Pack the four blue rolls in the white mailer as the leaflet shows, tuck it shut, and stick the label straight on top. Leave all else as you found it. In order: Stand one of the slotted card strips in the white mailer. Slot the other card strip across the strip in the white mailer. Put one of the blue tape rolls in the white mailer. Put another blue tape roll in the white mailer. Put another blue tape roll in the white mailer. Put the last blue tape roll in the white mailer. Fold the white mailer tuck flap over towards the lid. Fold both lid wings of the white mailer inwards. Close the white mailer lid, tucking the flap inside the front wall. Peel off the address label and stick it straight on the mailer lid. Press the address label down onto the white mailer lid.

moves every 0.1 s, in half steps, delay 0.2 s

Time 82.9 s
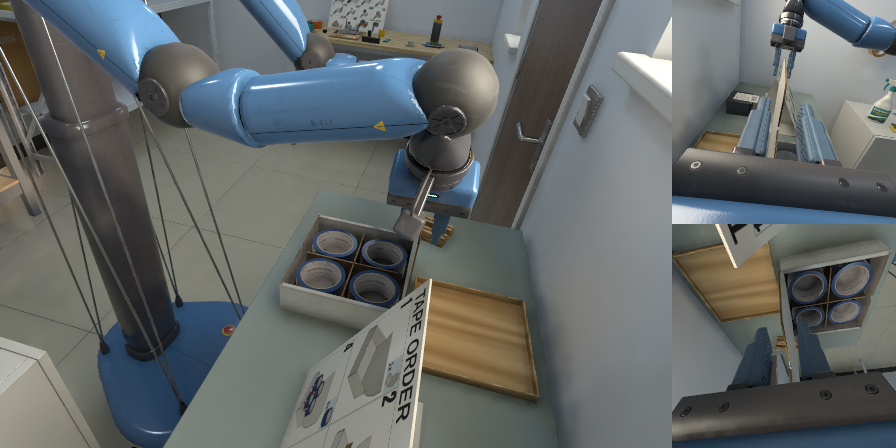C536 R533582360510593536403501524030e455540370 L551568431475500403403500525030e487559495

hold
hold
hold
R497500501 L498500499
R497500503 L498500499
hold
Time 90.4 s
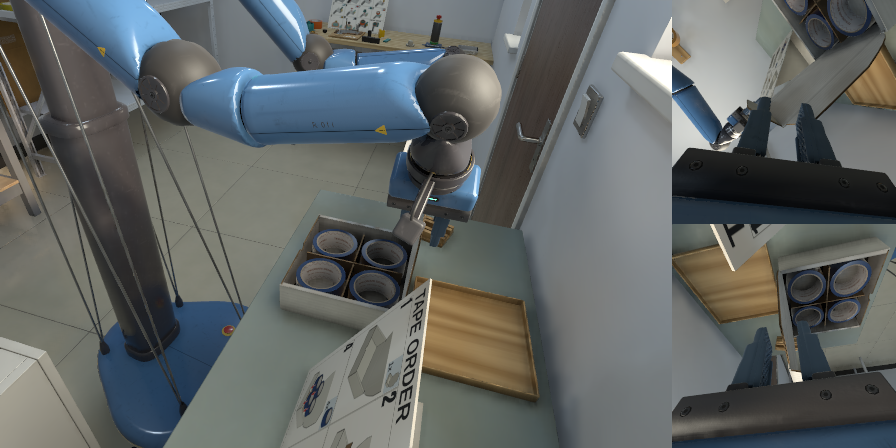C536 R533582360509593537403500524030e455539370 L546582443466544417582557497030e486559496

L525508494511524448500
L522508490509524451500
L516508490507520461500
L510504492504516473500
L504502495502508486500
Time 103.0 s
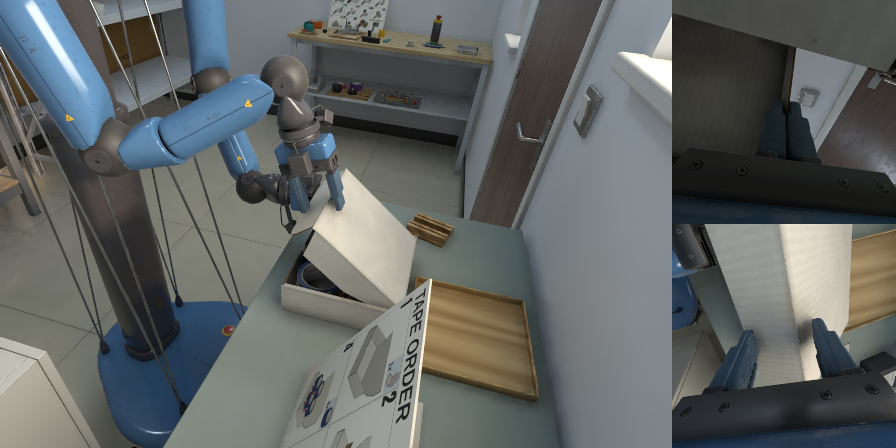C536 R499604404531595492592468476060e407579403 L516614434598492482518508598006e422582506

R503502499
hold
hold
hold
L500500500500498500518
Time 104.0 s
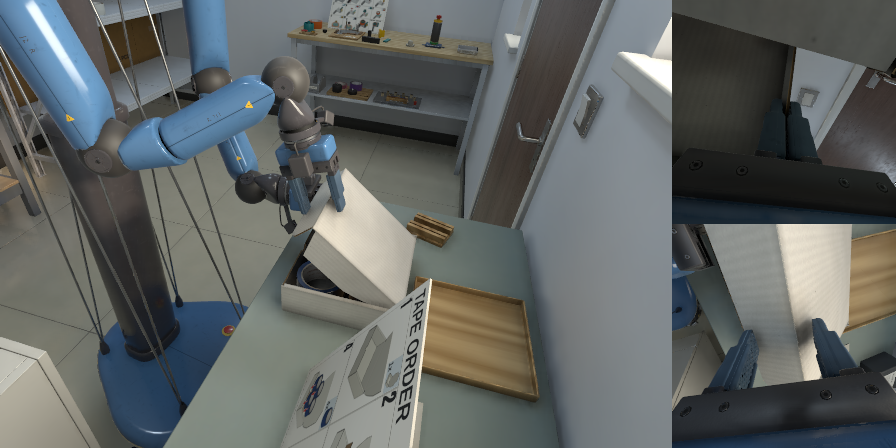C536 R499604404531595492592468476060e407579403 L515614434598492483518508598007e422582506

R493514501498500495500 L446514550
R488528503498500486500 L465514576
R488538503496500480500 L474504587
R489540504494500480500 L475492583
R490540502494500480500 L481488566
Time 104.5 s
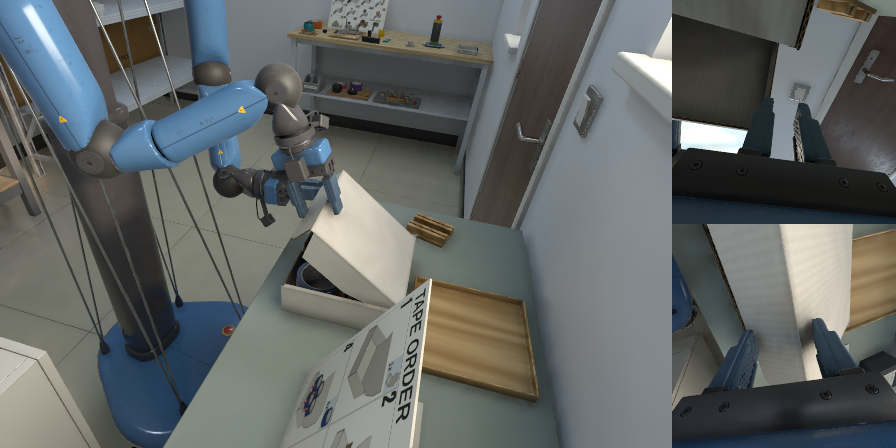C536 R497607404535593491590464477060e402581402 L500618445598492483518507598024e419580519

R493542501495500478500 L488490545
R495540502496500480500 L495496522
R495534502497500483500
R497520501498500490500
R500508500 L503500499
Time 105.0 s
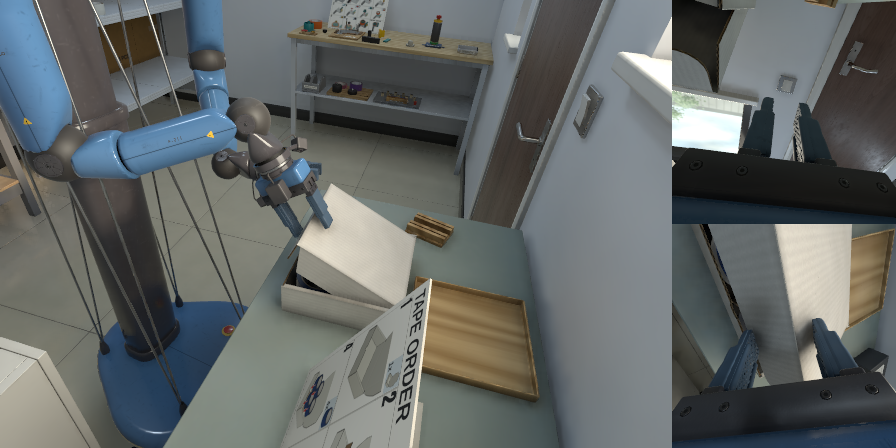C536 R495617405551585487582447479060e386583401 L495616461598492483518508598024e413576533

hold
hold
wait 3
L498502499
hold
hold
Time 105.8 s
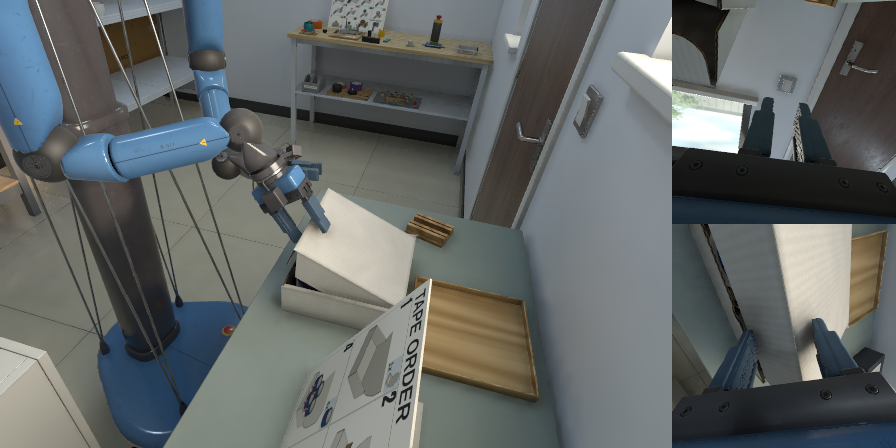C536 R494620405556581486579442480060e383583401 L495616461598492483518508598024e413576532

hold
R503504499500500496482
R503508499499500493500
R503508499497498492500
R503510499497498492500
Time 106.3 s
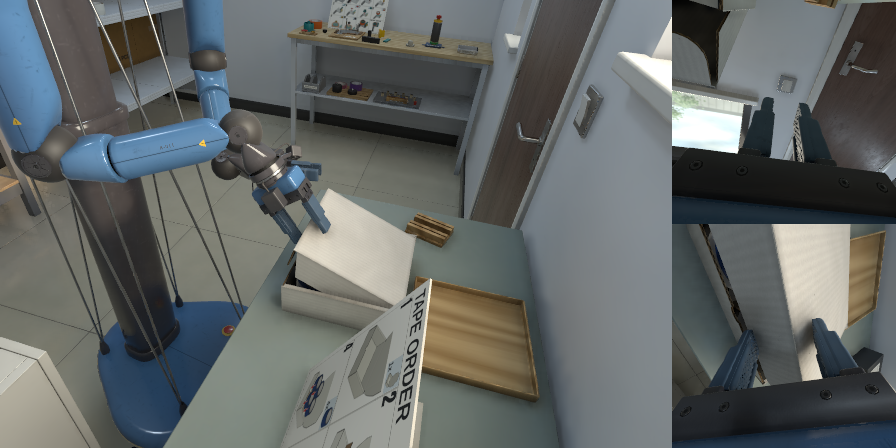C536 R494620405558580486578440480060e382583400 L495616461598492483518508598024e413576532

R501514498498500490500
R498520499498500490500
R496522500498500490497
R496520500
R496514500501502507500
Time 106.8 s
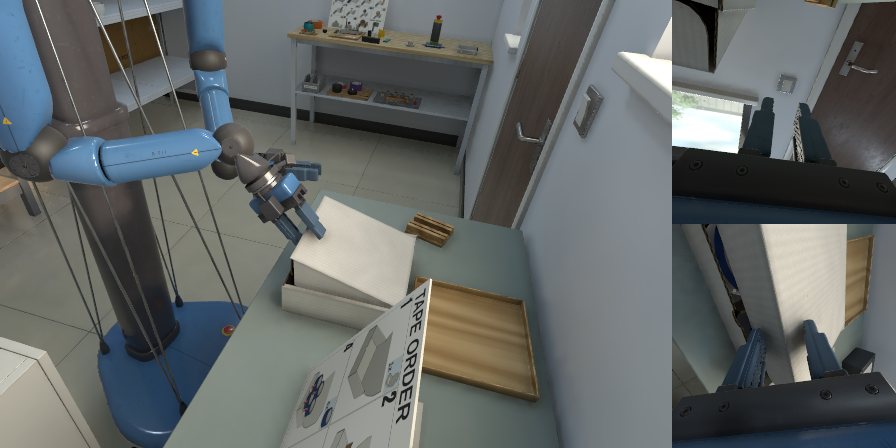C536 R494624405565575484572433482041e378582400 L495616461598492483518508598024e413576532

R496508500506502520500
R497506501508500530500
R496506500509500533500
R495506502509500533500
R493508501507500532500
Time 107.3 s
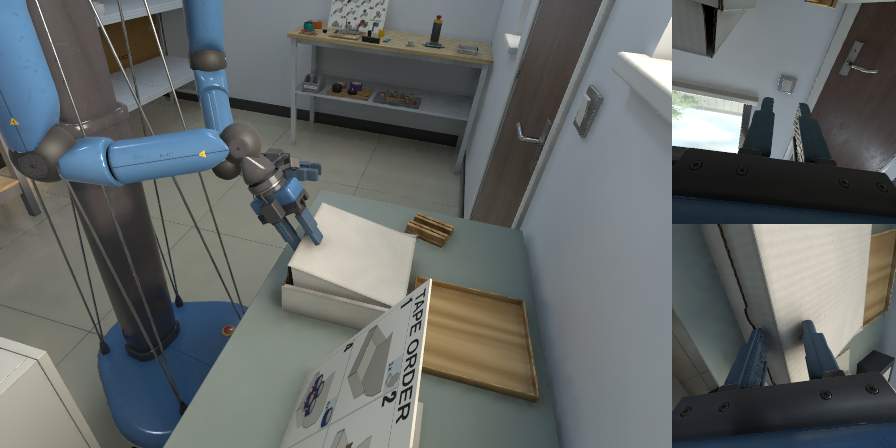C536 R493627405553584487581445480040e382583400 L495616461598492483518508598024e413576532

R492518503504500524500
R490530502504500515500
R492532503
R495526502501500503500
R496522500
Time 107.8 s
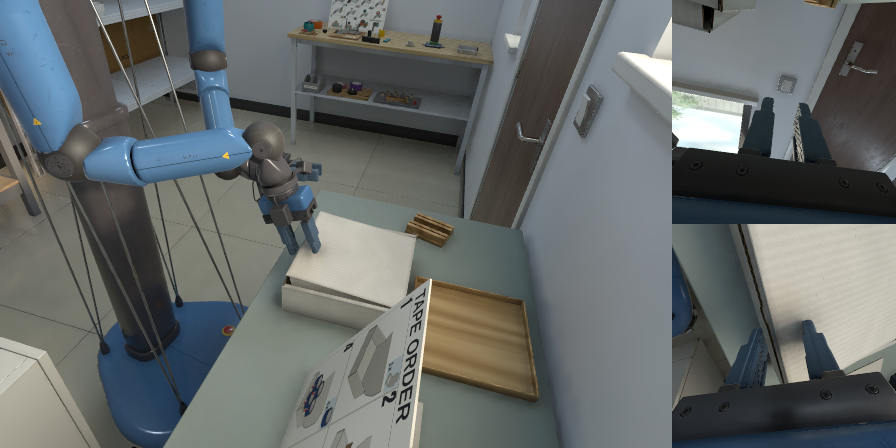C536 R491632406534594491591465477040e392582402 L495616461598492483518508598024e413576532

R497518501
R500512500
R500504500
hold
hold
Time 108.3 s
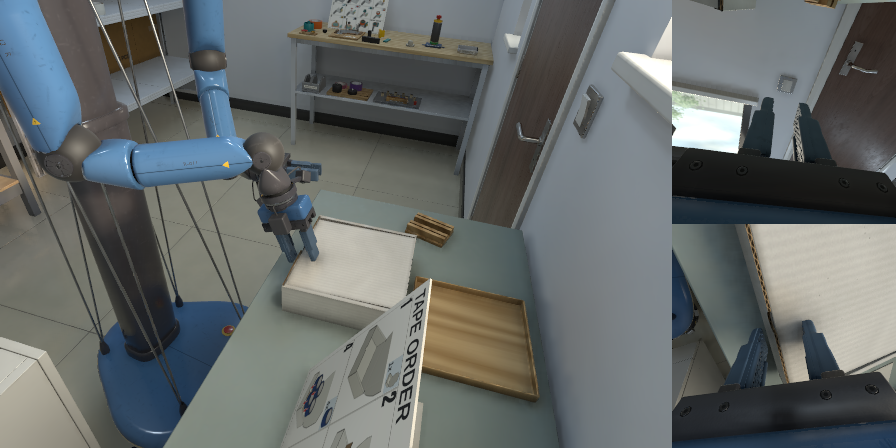C536 R490636406534594492591465477040e391582402 L495616461598492483518508598024e413576532

R500474500 L507488479511506501500
R500442500501498498500 L517474457525512503500
R500416500508488488503 L526462437538518504500
R498402499512478479500 L531454422547522504500
R496398500513472471500 L530450419548524502500
R494400499515468467500 L530454426547524499500
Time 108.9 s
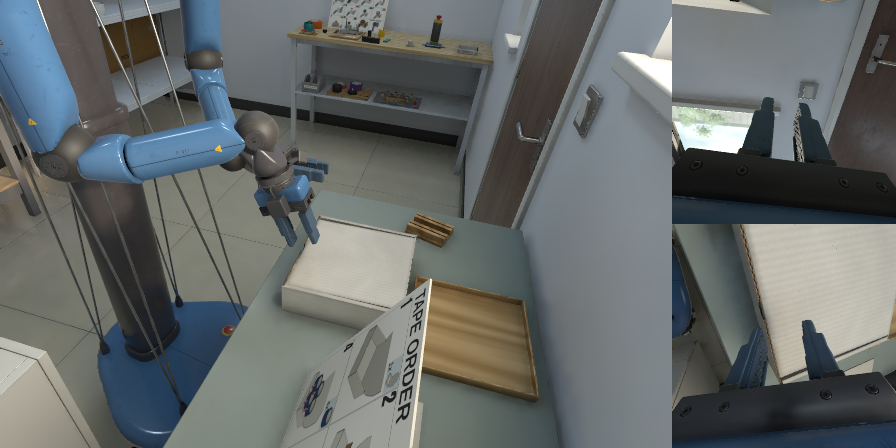C536 R490625406537593495591463480040e390582401 L498611452597497474525491596024e411576531

R494408499517470468500 L529460432541524497500
R497416501513474471500 L526464439535522496500
R497422503512476473500 L526466444533520495500
R495426502512476475500 L524470447531520494500
R493428501512476475500 L523472449529522494500
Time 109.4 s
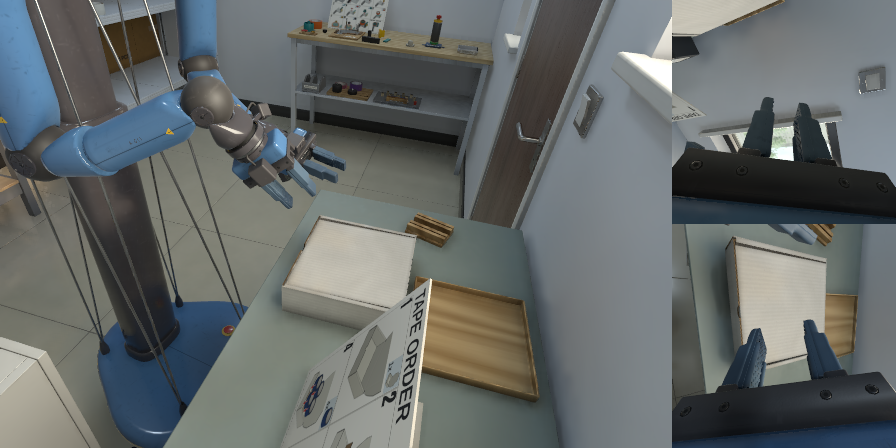C536 R489600406559578520580440496043e380583401 L506599432589511456544455578024e410578523

R493430501512478475500 L523472449528522491500
R493430501512478475500 L522472451526522490500
R491432500511478476500 L523474454526522490500
R491432500511480476500 L524476456526524492500
R492434503511480476500 L524478456526524492500
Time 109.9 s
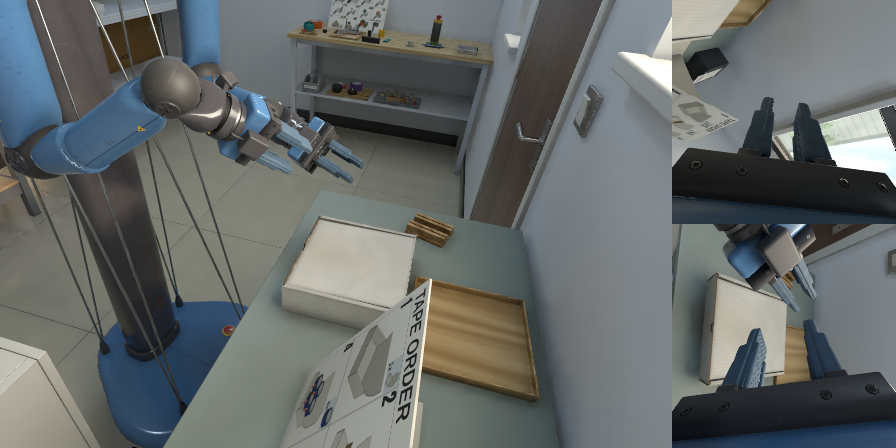C536 R487578407570557544561421505043e379582402 L514590417579519442554432551024e415581513

R493440501510482478500 L525476454526526490500
R493450501508484482500 L527474451529532489500
R493460501507488485500 L529472447529538489500
R496478500503492493500 L532470444530544487500
L536468446533548486500
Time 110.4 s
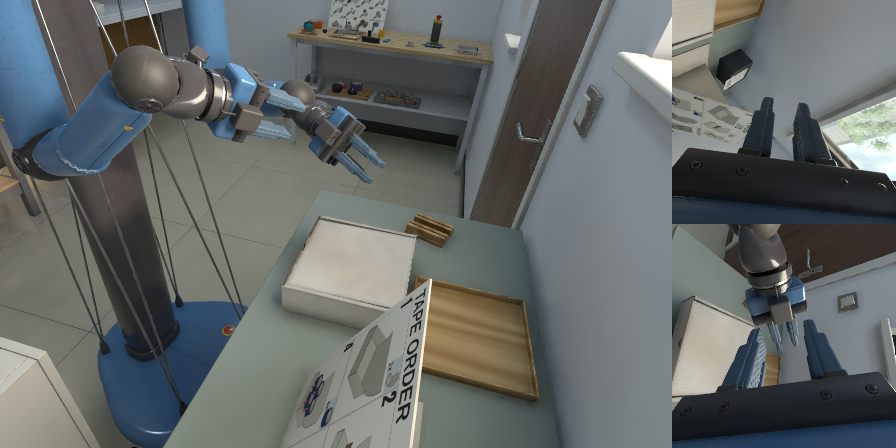C536 R484562407570538560543410506043e382583401 L522584404564529429556419517024e425583501

L537468449533548486500
R502500501 L535470452531548485500
L535470457529548485500
L533472462527546488500
L524478471522536490500
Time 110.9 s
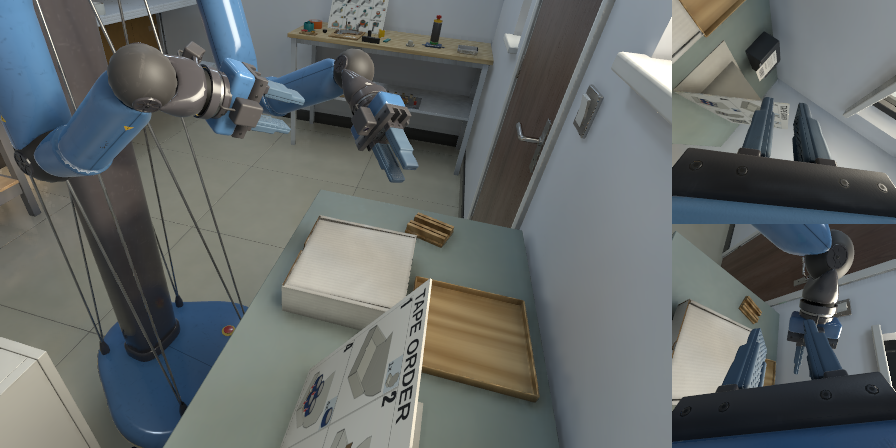C536 R484560407570536562542409507043e384583401 L531575390534545418541414470024e448578484

L515484481514524493500
L506492492508512497500
hold
hold
hold
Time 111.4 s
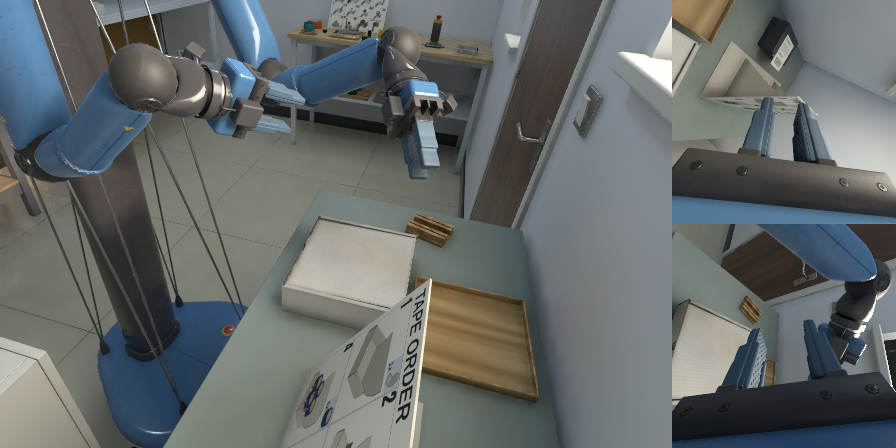C536 R484560407570536562542409506043e384583401 L537571384517556419526418449024e465569473

hold
B502500499
B507498496
B514497492
B520495488
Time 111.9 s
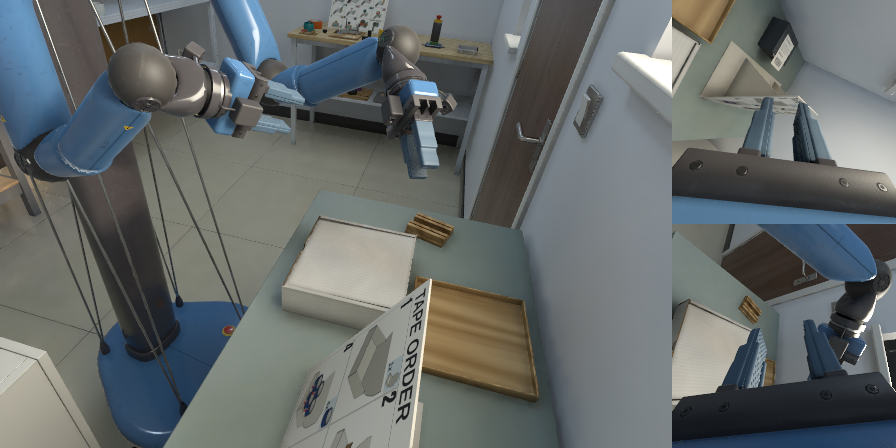C536 R484560407570536562542409506043e384583401 L536571384517556419526418449024e465569473

B525494485
B529493483
B532492481
B532491480
B531492481
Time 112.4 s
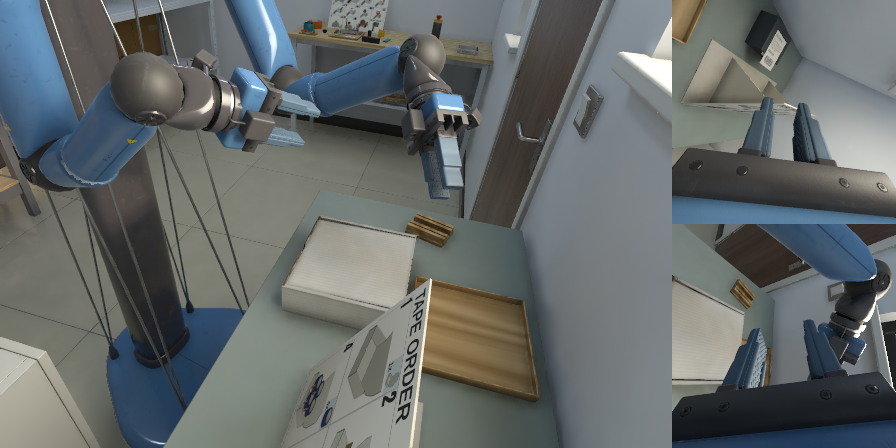C536 R492560393573536558542409504043e390583394 L543571368513556418523418448024e475569463

B530493482
B527493483
B522494486
B516496490
B511498494
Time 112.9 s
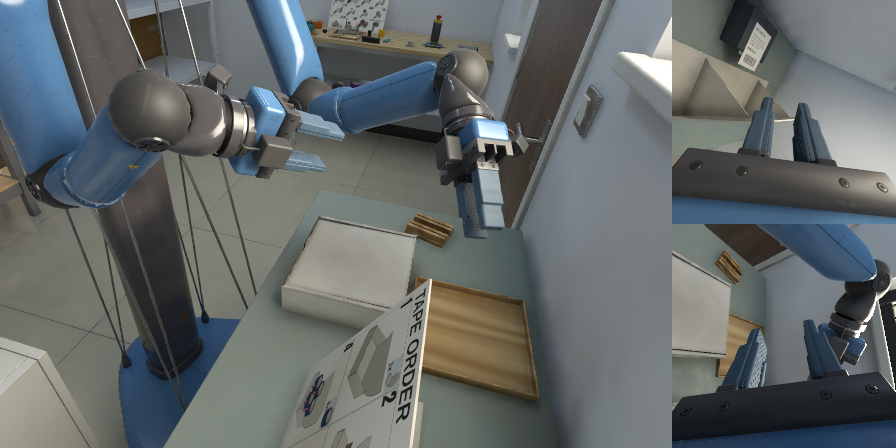C536 R501560375577537553542409501043e400583383 L550571346507556417519418446024e489569445

L496496505
hold
hold
hold
hold
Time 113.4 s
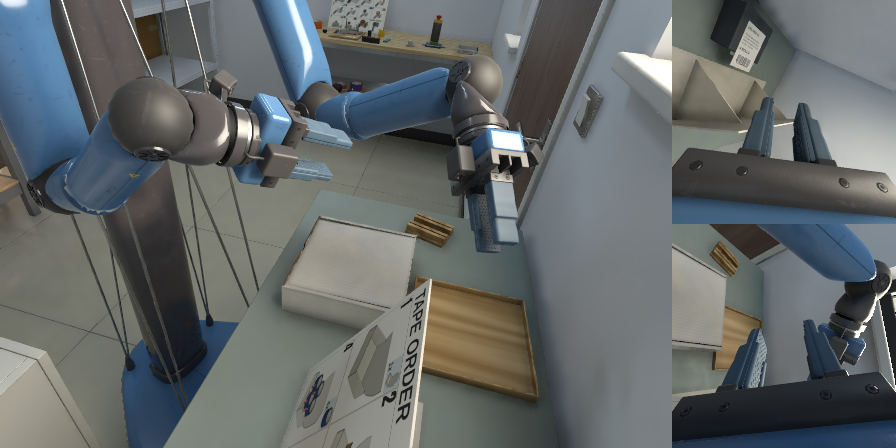C536 R502560372577536552542409501043e402583379 L551571342506556417518418446024e493569440

hold
hold
R500506500e500506500 L500506500e500506500
R499516502e500518500 L499516502e500518500
R498528504e500530500 L498528504e500530500
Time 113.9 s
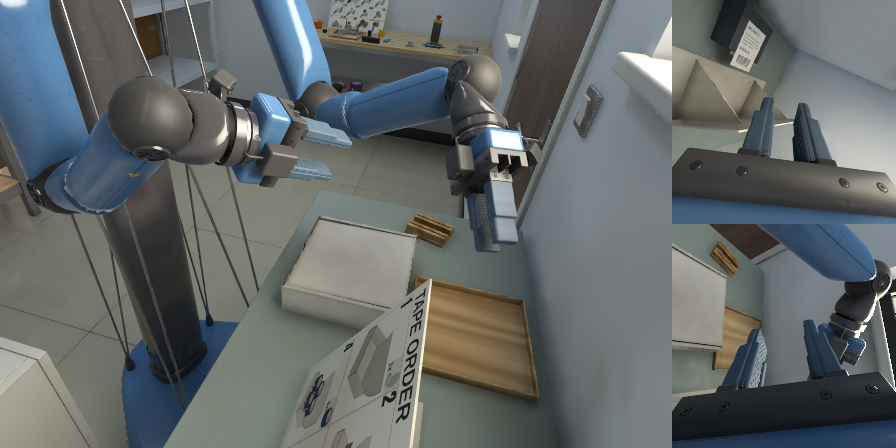C536 R503560371578536552542409501043e402583379 L551571342506556417518418446024e493569440

R499538502e499538502 L499538502e500538500
R500548500e497540503 L500548500e497542501
R501552498e494540504 L501552498e497542501
R501546498e497540501 L501546498e499542502
R498538499e500540500 L498540499e500540500
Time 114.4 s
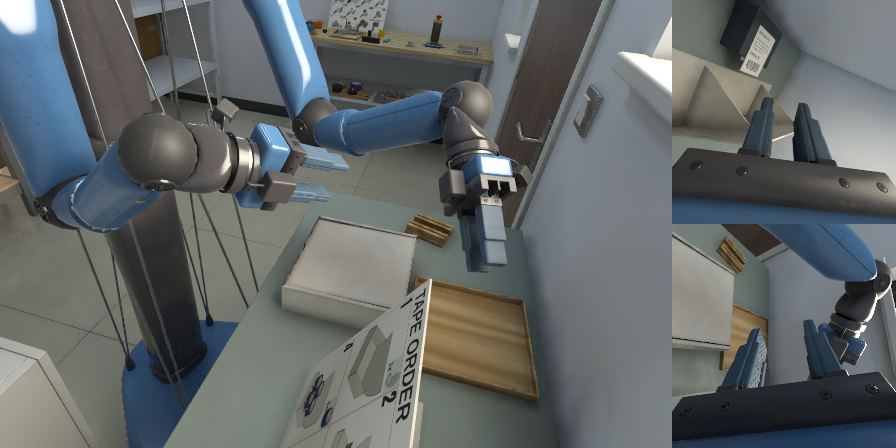C536 R502571372578536552542409501043e401591380 L551582342506556417518418446024e493578440

R497534501e503540499 L497534501e500540500
R499536502e501540498 L499536502e500540500
R500540500e500540500 L500540500e500540500
R500542500e500540500 L500542500e500540500
R500540500e500540500 L500540500e500540500
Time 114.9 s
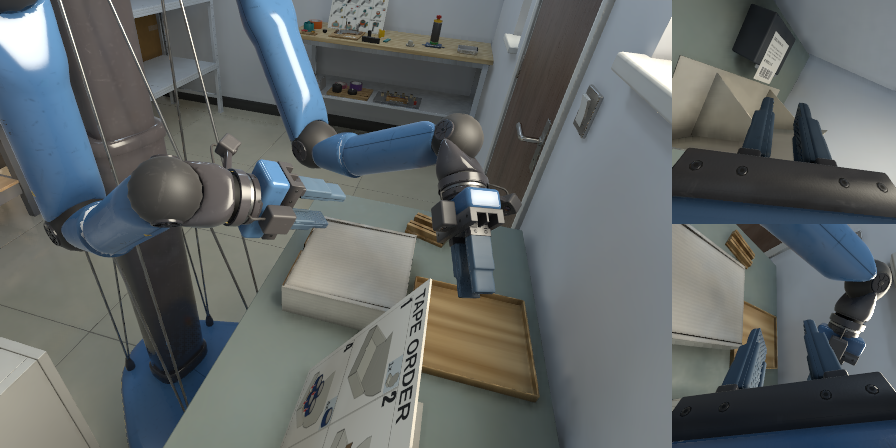C536 R502582372578536552542409501043e401602380 L551593342506556417518418446024e492589440

R500538500e500540500 L500538500e500540500
R500536500e501540498 L500536500e501540498
R499536502e503540499 L499536502e500540500
R499538502e500540500 L499538502e500540500
R500540500e500540500 L500540500e500540500
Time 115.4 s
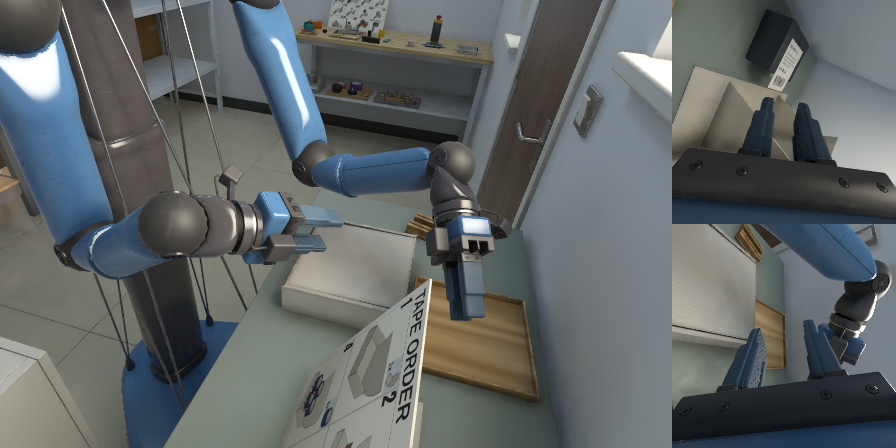C536 R502592371578536552542409501043e401613380 L551603342506556417518418446024e492600440

R500536500e503540499 L500536500e501540498
R500526500e507540494 L500524500e503536497
R500512500e506524496 L500512500e503520497
L500502500
hold
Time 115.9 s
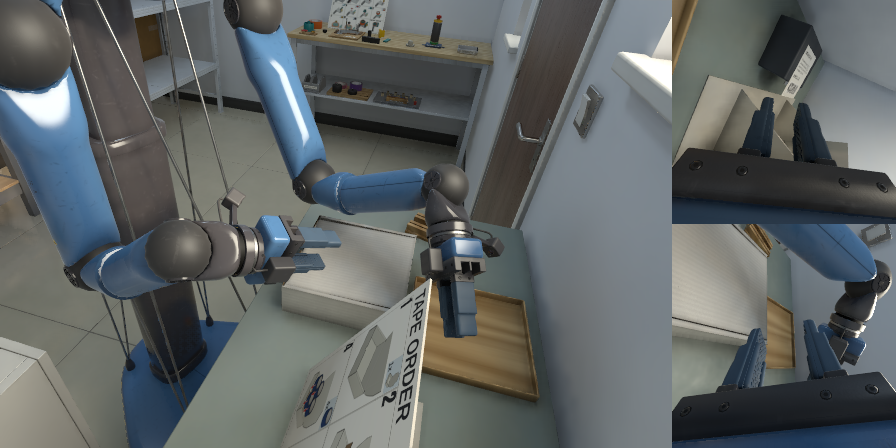C536 R502602372578536552542409501043e402624380 L551613342506556417518418446024e493611440

hold
hold
R500500500500500500477 L499502497
L493508481494500504500
L486514463485498509500
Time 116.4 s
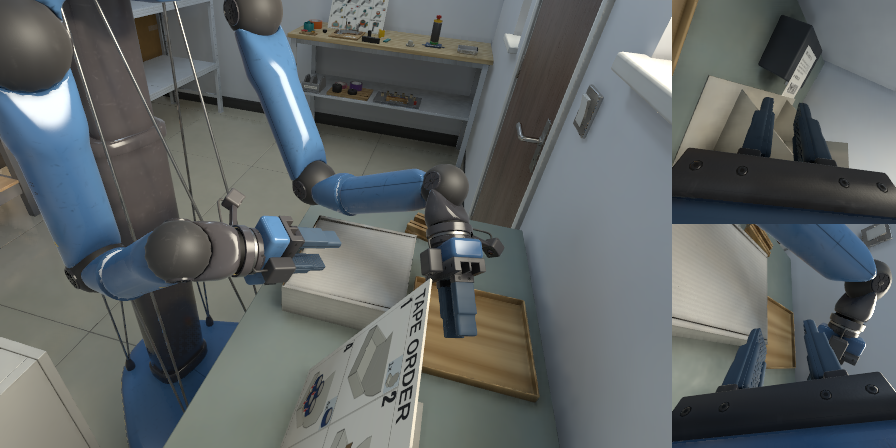C536 R502602372578536552542409501043e402625379 L551613342506556417518418446024e493611440

L481520445477498512500
L477524435474498514500
L477526430473496516500
L476524432471496515500
L481518445477498512500
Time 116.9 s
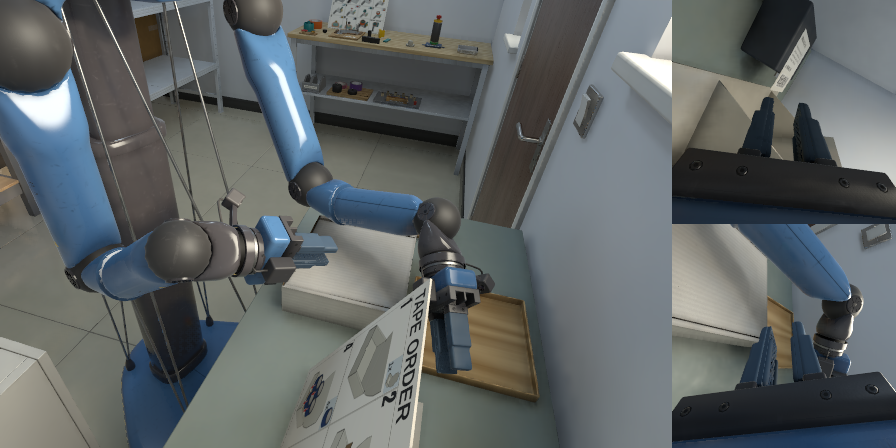C536 R502602372578536552542409501020e402625379 L547618329502541409528412461024e491612439

L487514461485498509500
L494506480491498505500
hold
hold
hold
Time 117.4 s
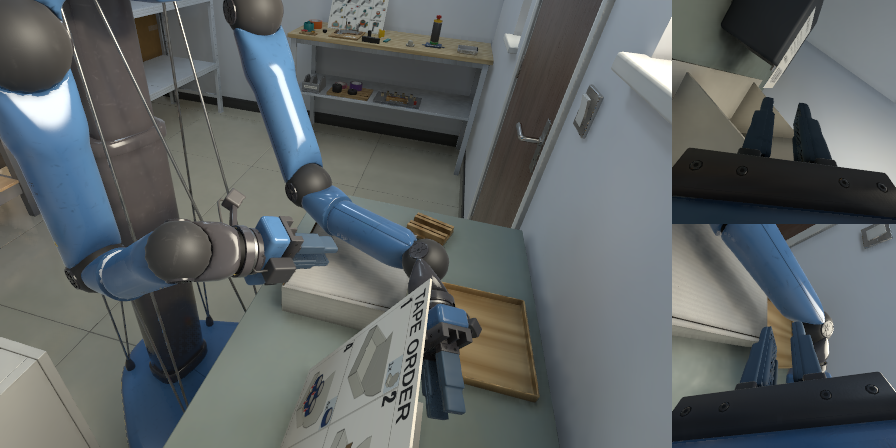C536 R502602372578536552542409501020e402625379 L543622318501527404536410476024e490610435

hold
hold
L498500499
R497500501 L496498500
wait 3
L501516487493500501500
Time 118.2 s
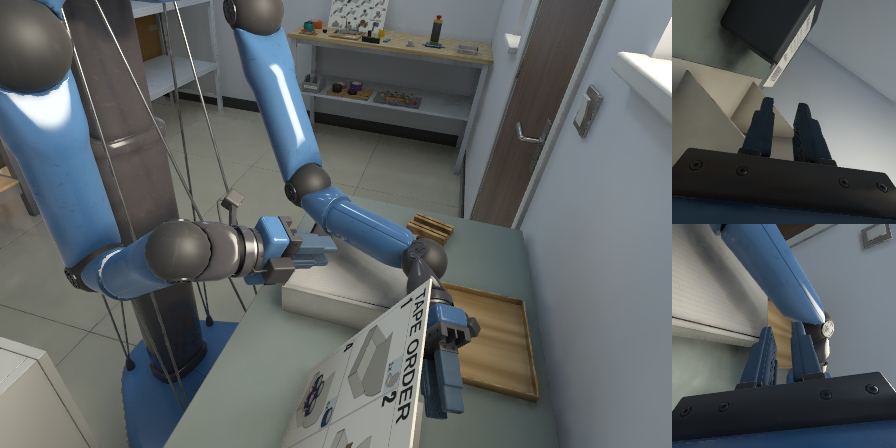C536 R502602372578536552542409501020e402625380 L542622318502526404536410476024e489610435

L501534474488500503500
L500538467487500505500
L501532463488500503500
L501522459
L501510459
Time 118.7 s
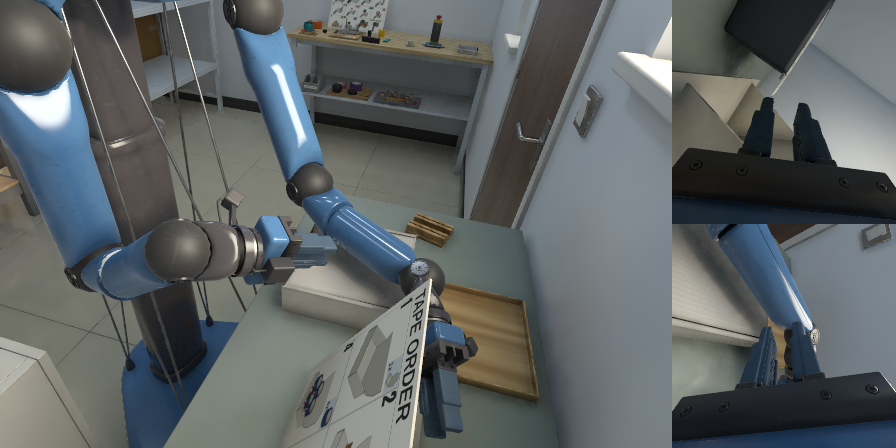C536 R502602372578536552542409501020e402625380 L543627313501519402538409482024e491608432

L499496469
L498488479
L499490488500500500500
hold
hold
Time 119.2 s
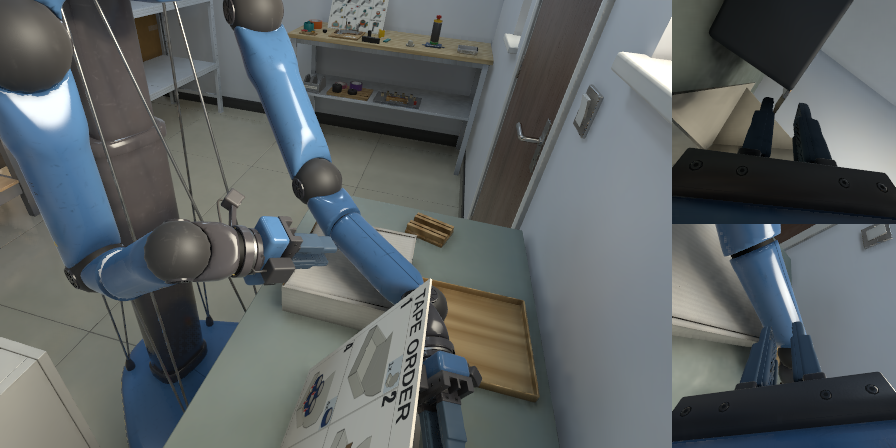C536 R502602372578536552542409501020e402625380 L543630304501516401538409485024e495601423

L500498500500500500476
hold
hold
hold
hold
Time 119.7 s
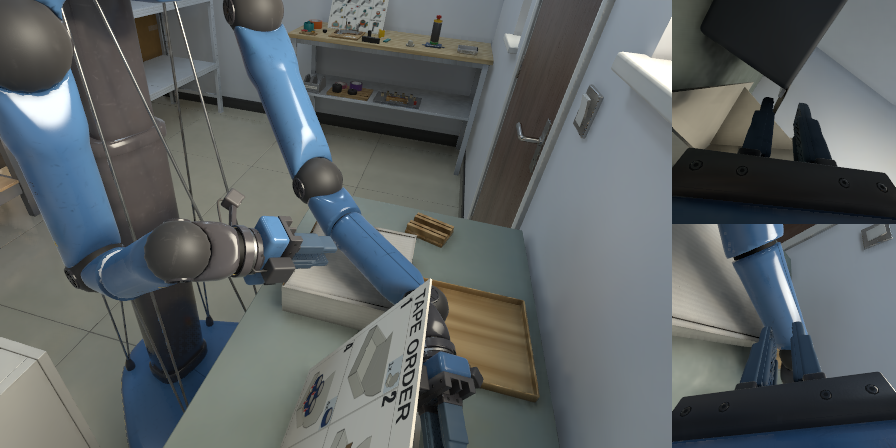C536 R502602372578536552542409501020e402625380 L543629303501516401538409485024e495601423

hold
L502498501
L504482502
L504464500
L507452499
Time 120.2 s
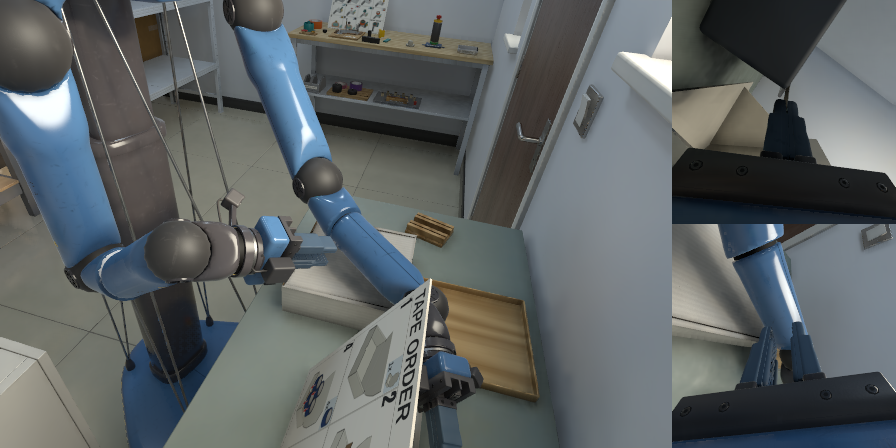C536 R502602372578536552542409501020e402625380 L543628303501516401538409485000e495601423

L508446501
L511438509
L513434524
L515440558502504501500
L515452593503508503500
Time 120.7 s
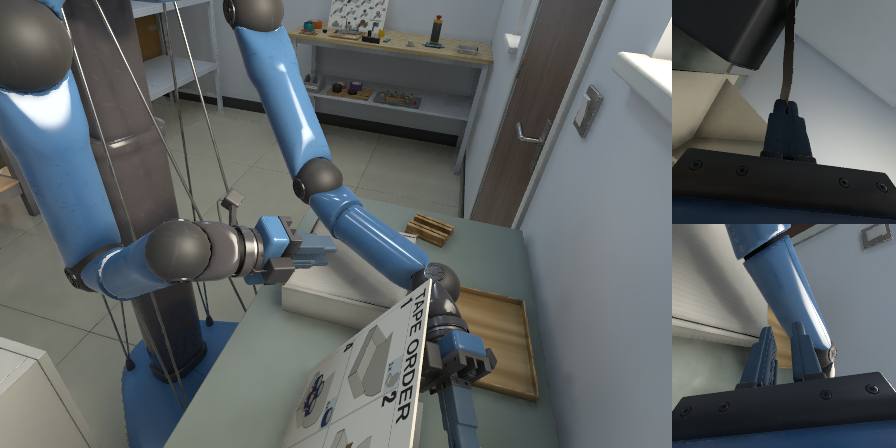C536 R502602372578536552542409501020e402625380 L545615304501516401538409485000e495602424

L511462611505510504500
L509462616507510503500
L504462616510508502500
L499462614510508502500
L492462613510506502500
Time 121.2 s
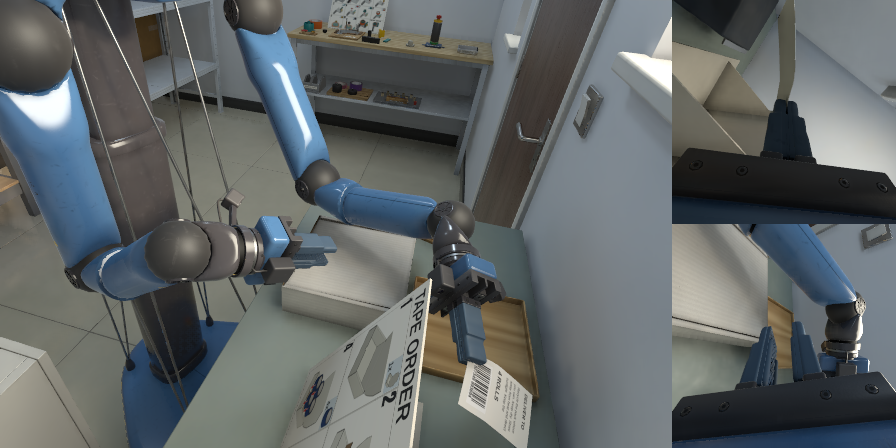C536 R502602372577536552542409501020e402625380 L549602328495521402539410479000e495609438

L487462615510504502500
L479466614508502501500
L469474611504498500500
L453492604498488499500
L436510592492482499500
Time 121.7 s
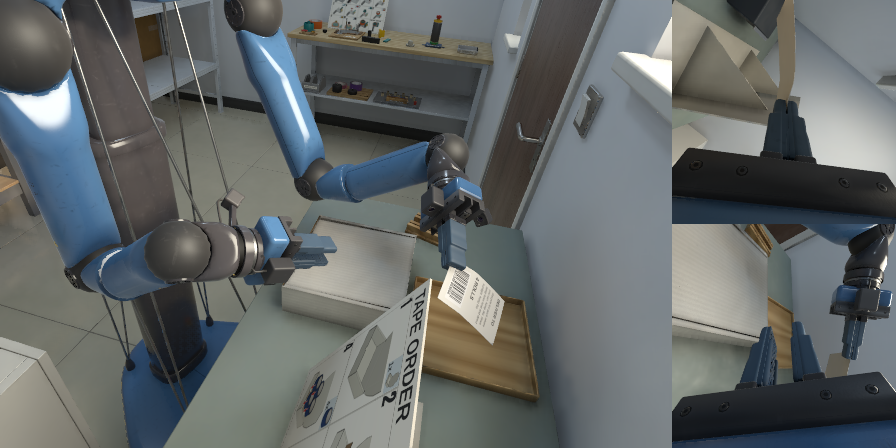C536 R502602372578536552542409501020e402625380 L546592359492530405540414470000e492615451

L420528569486476496500
L413540546482472496500
L407548530482474496500
L409552522484476497500
L425546519487480499500
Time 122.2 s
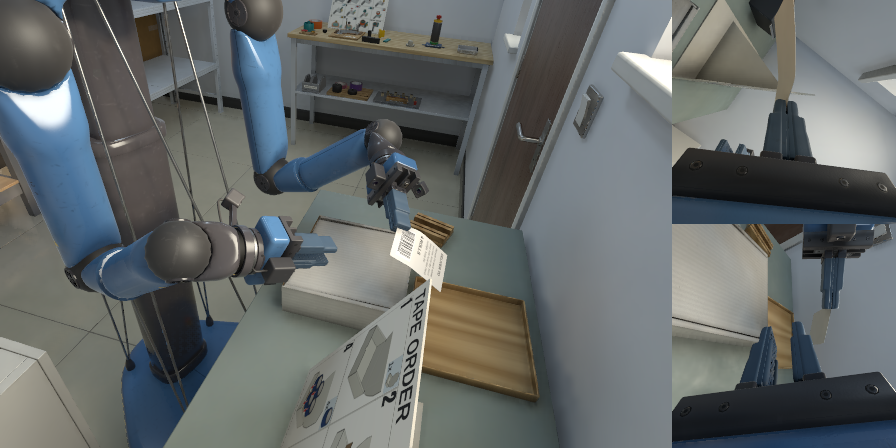C536 R502602372577536552542409501020e402625380 L531595380508523403543411482000e461625470

L447534515492486499500
L472518509495492498500
L492506503498498499500
hold
hold
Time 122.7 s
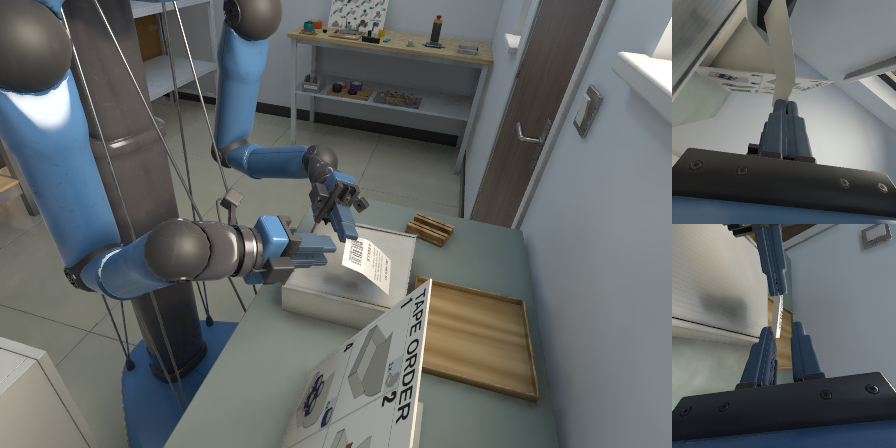C536 R502602372578536552542409501020e402625380 L511606386527512404542409500000e435620490

R507506510509504500500
R513514519520510500500
R517518525524512500500
R519518526524512500500
R521516523518510499500
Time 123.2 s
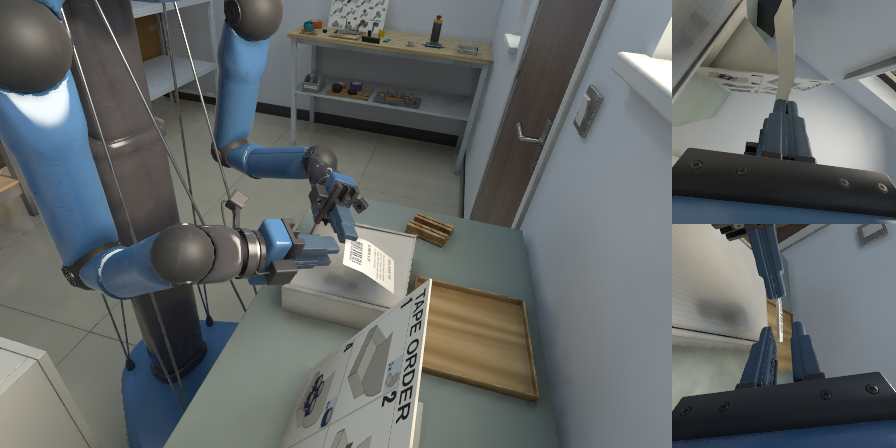C536 R503603373579534552542409495020e399625381 L511607386527512404542409501000e435620490

R522512519509506500500
R523510517
R522506514
R512504508
R504500502
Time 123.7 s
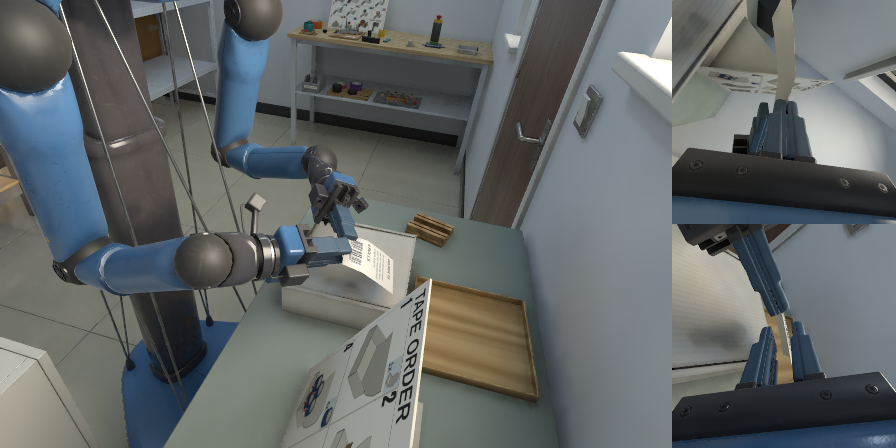C536 R510607380583526549541412478020e395624383 L511607386527512404542409501000e435620490

hold
hold
R500500500500500500480
R500500500
hold
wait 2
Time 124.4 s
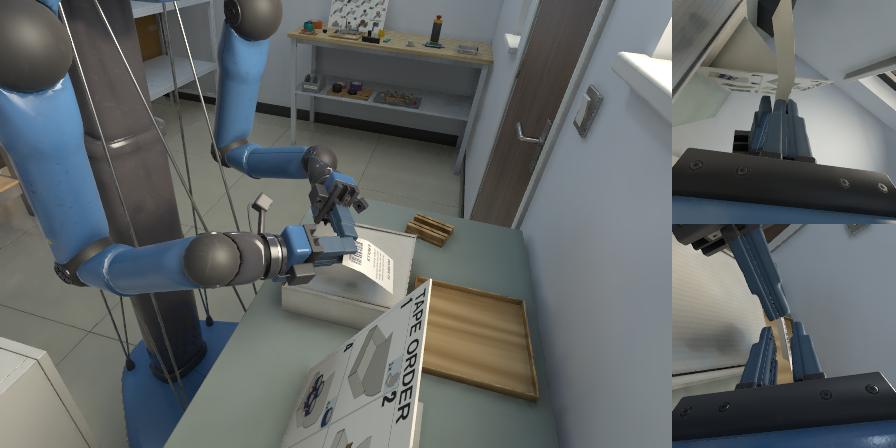C536 R511608381583526549541412478020e396624382 L511607386527512404542409501000e435620490

hold
hold
hold
L500498500500500500524
hold
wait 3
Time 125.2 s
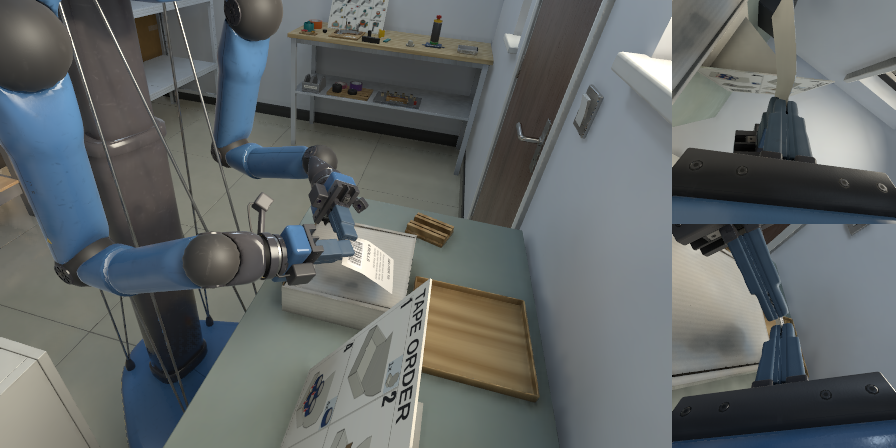C536 R511608381583526549541412478000e396624382 L511606386527512404542409501005e435620490

hold
L497500512
L491496533
L493498549501496507500
L505506557506492520500
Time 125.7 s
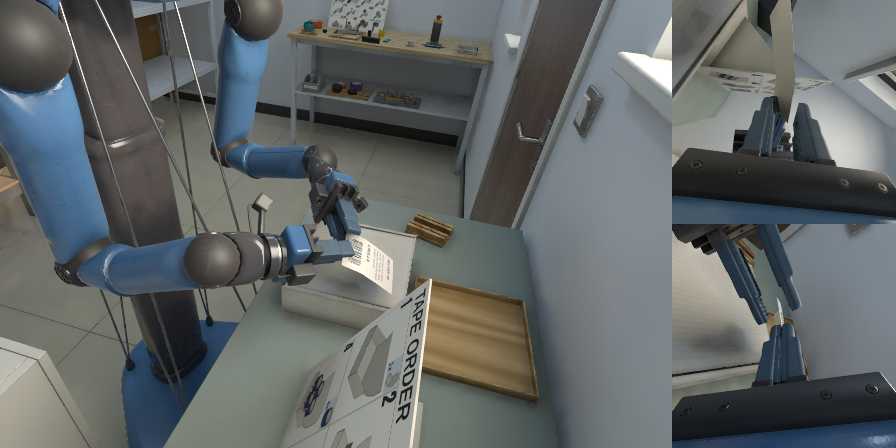C536 R511608381583526549541412478000e396624382 L511607387527512404542409501024e434619490

R499500508498502499500 L521518551511490534500
R500506520496504498500 L536526541516488542500
R498510532492506499500 L542528537518486548500
R497512540490506498500 L542528537519484550500
R497510545490506498500 L539528540517484550500
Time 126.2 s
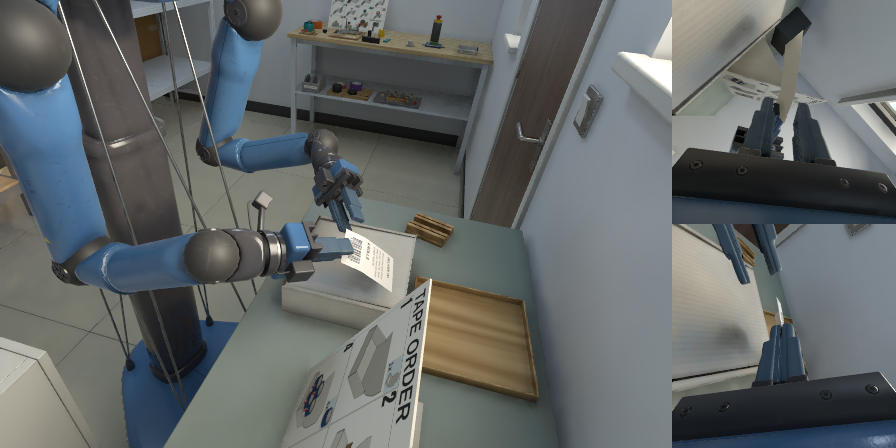C536 R511608382583526548541411478000e394624383 L513609399529523407558419499024e427618486

R496510547490508498500 L537530543518484548500
R494512546488508497500 L535530544518484548500
R495512544489508495500 L534528546515484549500
R498512543490508498500 L533528548515484549500
R497510545490508498500 L531526547516484547500
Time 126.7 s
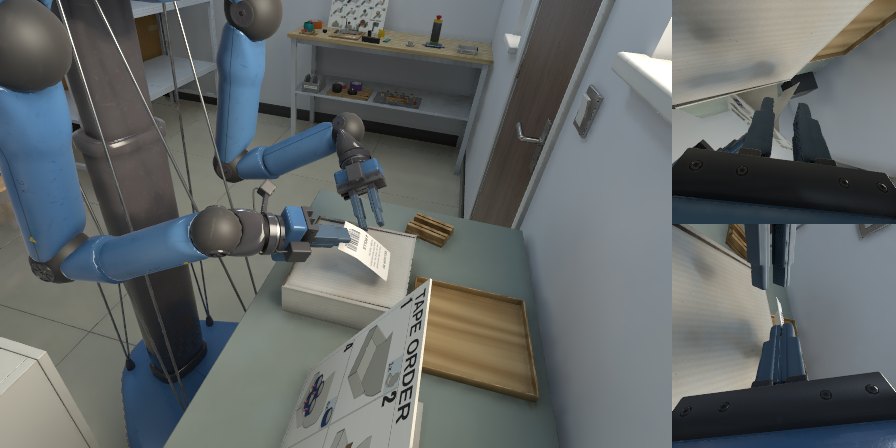C536 R510612395587529539537408485000e385623382 L524618412524553418591458500024e441623476

R497508540491506496500 L526522540513486539500
R496508533493504497500 L518516528511490529500
R496504523494504499500 L510508516508494517500
R498502510 L504502506
R499500502
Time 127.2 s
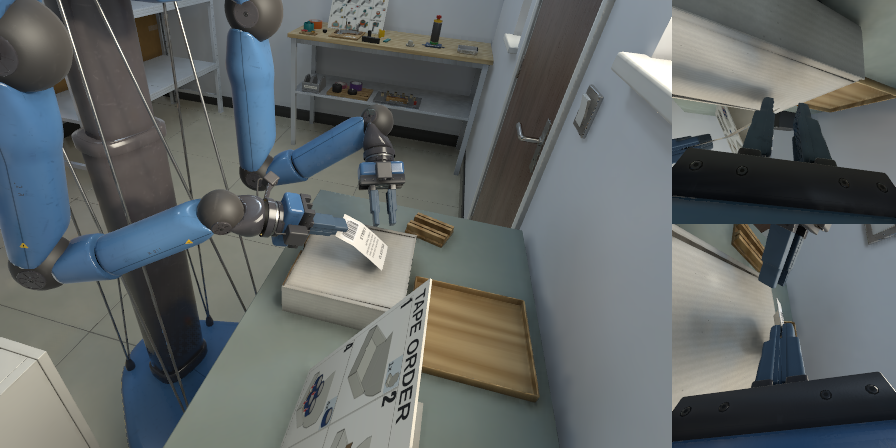C536 R510614405590529531534406491000e381622376 L532624422512568428599493509024e457625472

L498500499500500500500
hold
R500506500 L500504500500500500540
R499520502 L500514500500500500540
R497528501 L500520500500502500540
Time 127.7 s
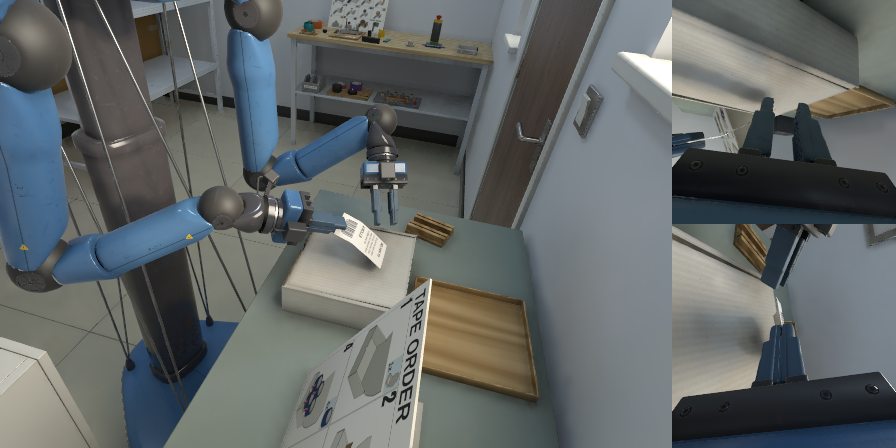C536 R509615407591530529533406492000e381622375 L532625424510570429599498511024e459625472

R495530502 L498520499500502500540
R492530503501500503500 L501518498500500500540
R492526503503500508500 L501516498500500500534
R492528503505500518500 L500512500
R492530503507500527500 L500512500
